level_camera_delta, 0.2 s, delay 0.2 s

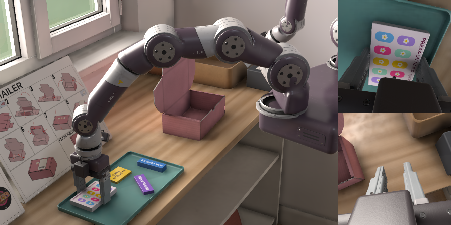R 274 705 1862, -50 74 44, 66 -1 75, 30. L -222 854 1270, 1 100 0, -85 0 52, 74. Base. Camera 877, -1 44 90, 100 2 0

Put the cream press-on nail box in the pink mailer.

R501500500500500500500 L500460500500500500496 B500500500
